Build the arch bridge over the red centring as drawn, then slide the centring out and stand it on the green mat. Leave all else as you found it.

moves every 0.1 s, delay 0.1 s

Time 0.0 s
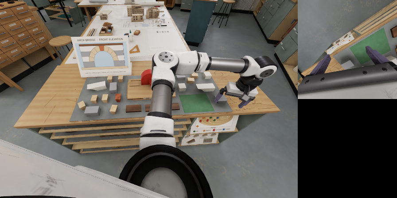C552 R603620335500600500404500528110e513560334 E516552

hold
B502498504
B507491514
B514483527
B522474540
B528468551
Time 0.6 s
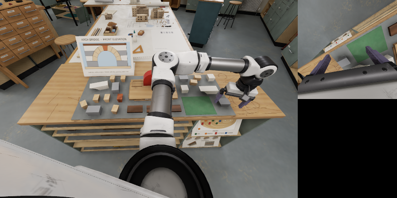C552 R603620335500600500404500528110e513560333 E516552

B532464558
B533463561
B533463560
B531466557
B526470549
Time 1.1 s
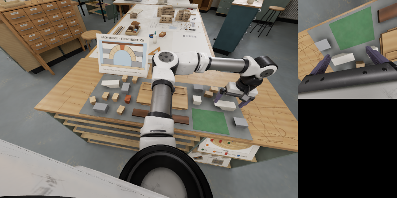C552 R603620335500600500404500528110e513560333 E516552

B520477538
B513485524
B505494511
hold
hold
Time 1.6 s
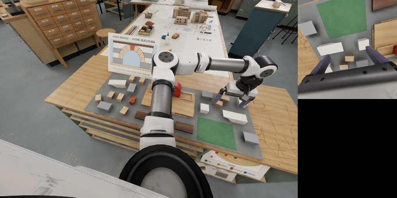C552 R603621335500600500404500528110e513560334 E516552

hold
hold
hold
hold
E498500
E483503
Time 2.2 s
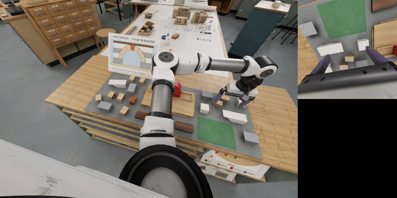C552 R603620335500600500404500528110e513560334 E516552

E459508
E438513
E436513
E454509
hold
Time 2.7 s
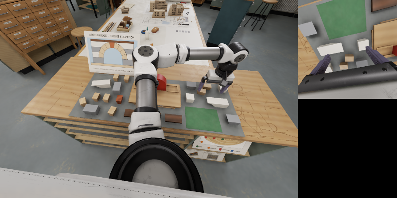C554 R580620354500600500400500508110e492559336 E505554

hold
hold
hold
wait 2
R493501498500499500460
R483502497500497500460
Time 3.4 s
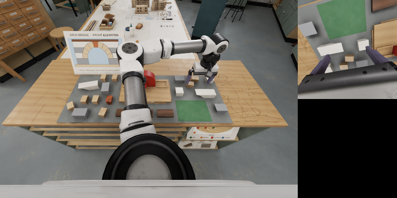C555 R569619361500600500400500500110e483559335 E500555

R468503494500494500460
R456503491500492500500
R448504489500489500461
R445505489500488500500
R444505489499487500500
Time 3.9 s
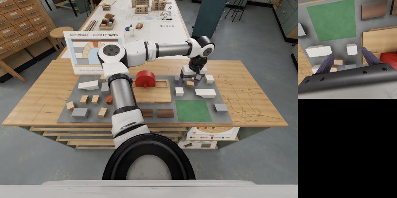C555 R552621358500600501401500488078e466558330 E500555

R443505489499486500500
R444505489499485500500
R444506488500485501500
R444506488500484501500
R443505489500483500500
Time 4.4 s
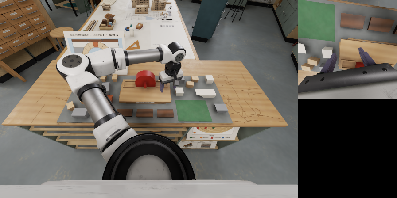C555 R523624352500600500407500464068e441558315 E500555

R443505489499483500500
R444505489499483500500
R445506489500483501500
R444506489500482501500
R444506488500482500500
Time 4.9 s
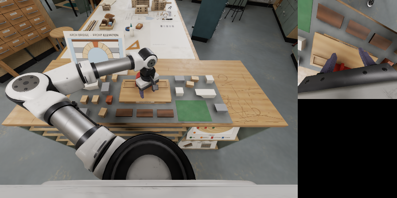C555 R494626346500600500422500437068e422558293 E500555

R443505489500482500500
R444506489499482500500
R444506489499483500500
R444506489500483500500
R443506489500483501500e492505460
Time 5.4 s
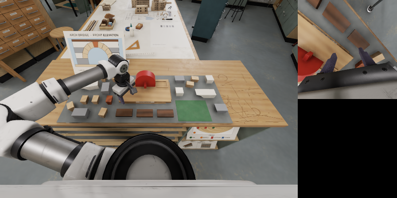C555 R465629340501600500445500416068e411559268 E500555

R444506489500483501500
R444507489500484500500
R444507488500485500500
R444507488500485500500
R444507489500486501500
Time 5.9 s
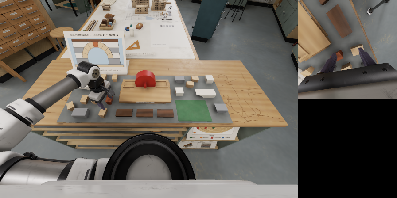C555 R436633334501600500472500404068e409561249 E500555

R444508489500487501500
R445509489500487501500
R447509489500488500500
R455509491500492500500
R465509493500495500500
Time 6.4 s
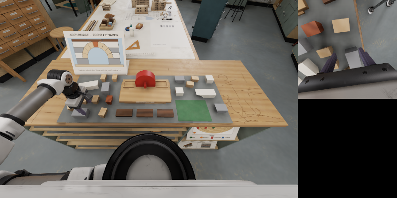C555 R408637329500600500495500400068e409564240 E500555

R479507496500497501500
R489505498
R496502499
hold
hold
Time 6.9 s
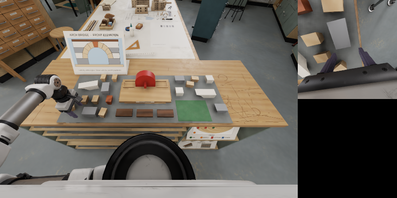C555 R397640326500600500500500400068e408566238 E500555

hold
hold
R506500502
R514500503
R526500506
R533501507500501500500
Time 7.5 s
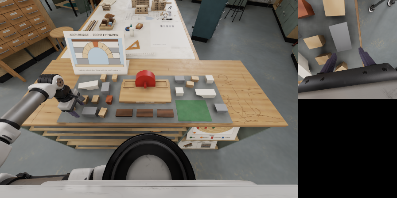C555 R401640327500600500500500400068e409565238 E500555

R528508505
R516517502e499511503
R506521501
R502520501
R500514501
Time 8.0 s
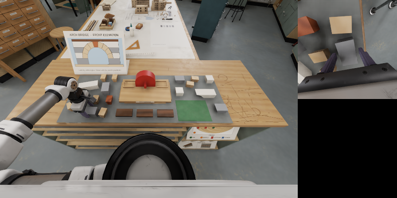C555 R411646329500600500499500400068e408568241 E500555

R500508500
R499503500
hold
R500500500
R500500500500500500472
hold
R500500500
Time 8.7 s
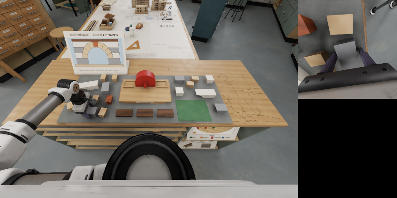C555 R411649329500600500499500400068e408570241 E500555

hold
hold
hold
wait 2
R500492500
R502483501
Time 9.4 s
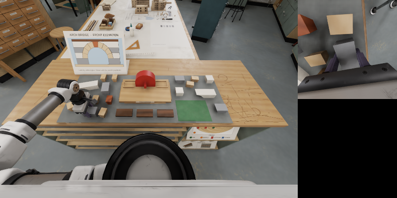C555 R411649329500600500499500400049e408570241 E500555

R506471507
R512466515
R523473527499500500500
R532486536497500500500
R536495542497500500500
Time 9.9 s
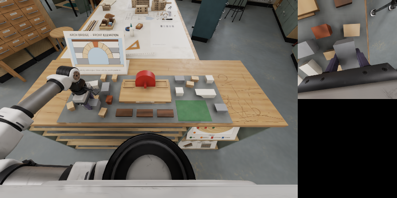C555 R417636337500600499500499400049e408564247 E500555

R537498544497500500500
R538499544498500500500
R538499544498500500500
R537499544498500500500
R537500543497500500500
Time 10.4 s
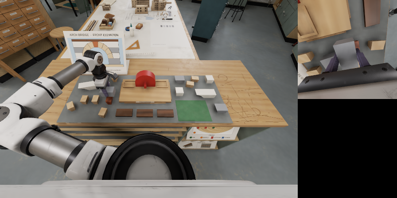C555 R436635359500600494500494400049e412563274 E500555

R538501543497500500500
R538503543498500500500
R537505540498500500500
R535508535
R527510526499500500500
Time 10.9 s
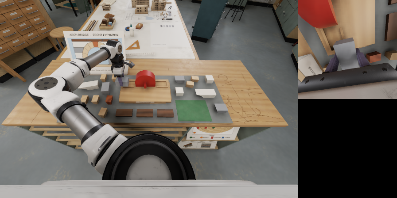C555 R456637381500599488500488401049e426566301 E500555

R518510516
R510508507
R505505502
hold
hold
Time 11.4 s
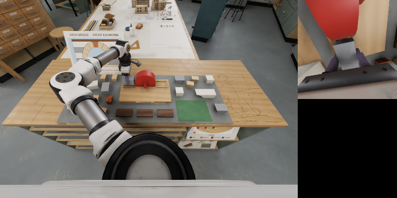C555 R463641387500599488500488401049e433569310 E500555

R500500500
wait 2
R501500500
R503500500
R505501500
R505503500
R504504500
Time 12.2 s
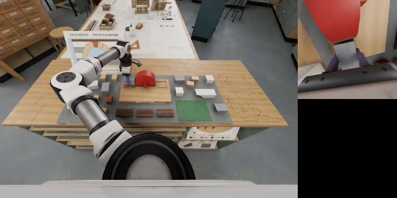C555 R464642387500599488500488401049e433569310 E500555

R502504500
R501504500
R501504501
R500503501502500500500
R500503500505500500500
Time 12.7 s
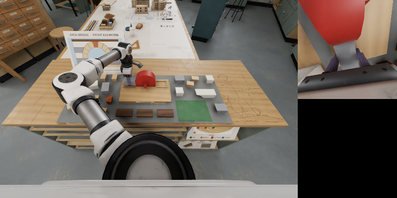C555 R465644387500599488500488401049e434570311 E500555

R499503500508501500500
R499503499508500499500
R499502500507500499515
hold
R500500500
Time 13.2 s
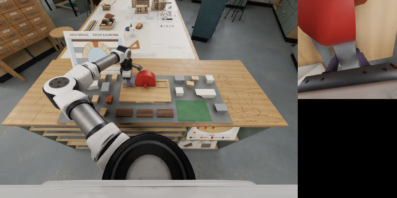C555 R465645387500600500499500400049e429571306 E500555

R500500500
hold
hold
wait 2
R500493500
R498484499500499500504
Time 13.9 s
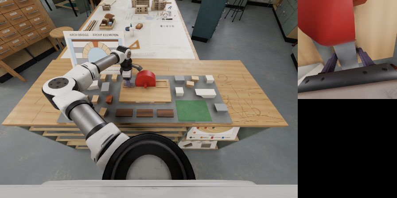C555 R465645387500600500499500400064e429571305 E500555

R493471498500494501500
R487464496500488500500
R480469495500479500500
R474480493500471500500e490493486
R471492492499467500500e490496485
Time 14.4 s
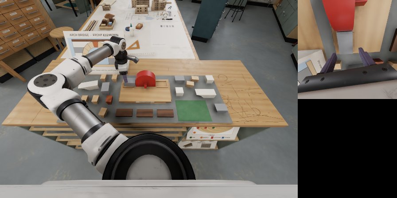C555 R458631385500600500521500402068e427563302 E500555

R471498492500467499500e490497485
R473501493500467500500e492499488
R474502493500466500500e492500487
R474503493500466500500
R473504493500466500500
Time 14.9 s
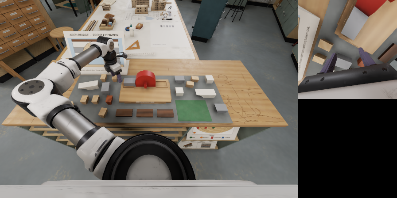C555 R444631381500600500573500432068e422562295 E500555

R474504493500467500500
R474506493500467500500
R472508493500467500500
R472511492500468500500
R476514493500474500500
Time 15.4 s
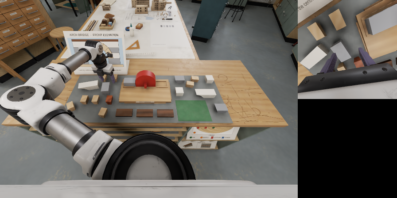C555 R430633377500600500599500484068e419562289 E500555

R481517495500480500500
R490514498500489500500
R496509499500496500500
R499504500
hold
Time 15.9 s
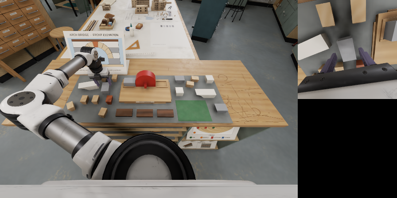C555 R424640375500600500600500509068e417565287 E500555

hold
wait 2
R500507499
R500514499
R500520499499500500500
R501520500
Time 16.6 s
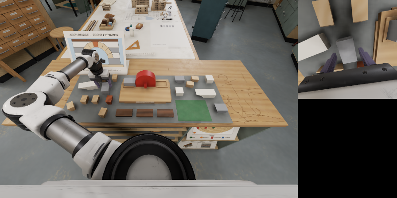C555 R424644375500600500600500508068e417567287 E500555

R501516500
R500509500
hold
R500500500
R500500500500500501472
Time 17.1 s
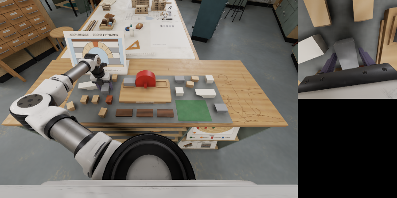C555 R424649375500600499600500508068e418570288 E500555

R500500500
hold
hold
hold
hold
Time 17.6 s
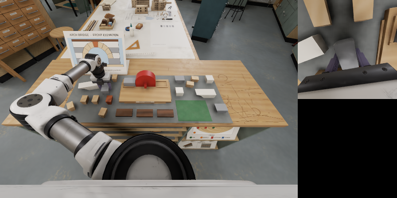C555 R424649375499600499600501508050e418570288 E500555

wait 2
R502492500
R505483501
R514470502500504500500
R524462503500508499500
R535459504500512499500
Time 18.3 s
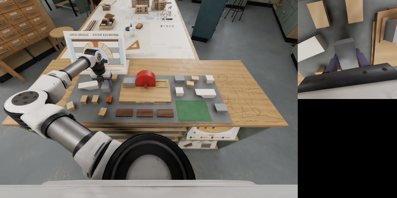C555 R428641376499600500600501505049e418567288 E500555

R542461505500515498500
R548465505500519498500
R549468506499521498500
R551471505499522498500
R552473506499523498500
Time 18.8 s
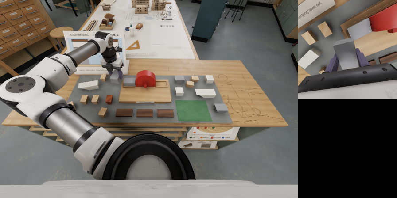C555 R450622378502600499597498474049e421557292 E500555

R553475506499524498500
R554476506499525498500
R555479506499525498500
R556483506499525498500
R557486507499525498500
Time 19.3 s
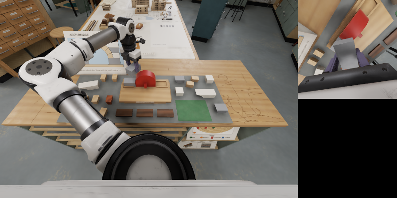C555 R478610381504600496576494436049e431552303 E500555

R557489506499525499500
R557494506499525499500
R557501506499525499500
R553513506499524499500
R548526506499522499500
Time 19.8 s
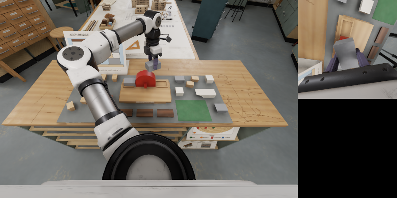C555 R507608385503600492541491409049e446552318 E500555

R536540504498521499500
R525549503499520499500
R514553502499518499500
R506550501499515500500
R501540501500510500500
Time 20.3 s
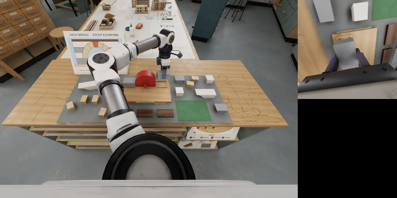C555 R521630386501599488507488401049e458564328 E500555

R500527500500505500500
R499515500500502500500
R499508500
hold
hold
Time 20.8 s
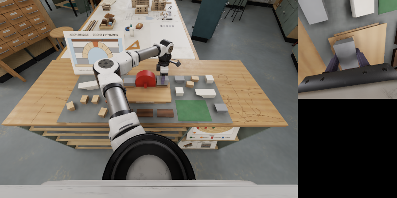C555 R521641386500599488499488401049e460571329 E500555

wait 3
R499500500
R497501500
R495502500
R495503500
R496503500
